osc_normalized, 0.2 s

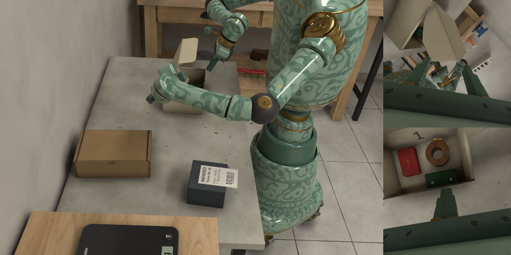R 383 -42 117, 41 -5 -91, -11 -99 1, 0. L 522 163 200, -17 -92 -36, 45 -40 80, 64. Base. Camera 555 1323 911, -6 -78 -63, -100 5 5

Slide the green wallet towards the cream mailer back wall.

[0.036, 0.077, -0.015, 0.000, 0.000, 0.000, 1.00, 0.007, -0.006, -0.001, -0.029, 0.094, 0.085, -0.16, 0.000, 0.000, 0.000]
